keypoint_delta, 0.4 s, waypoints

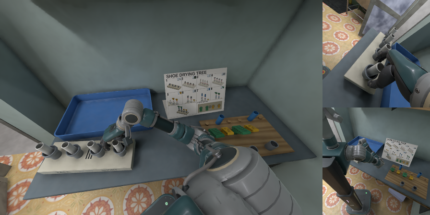R -201 518 226, 1 100 -7, -99 0 -14, 71, tips 15 4 124, 24 89 125, 6 90 125, -10 41 63, -22 39 58. Base. Head -37 48. Camera 1476, 0 75 67, 100 0 0

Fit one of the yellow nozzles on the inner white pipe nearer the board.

R530431537505500500497501499t500500500i500500500m500500500r500499502l501500501 B500500500
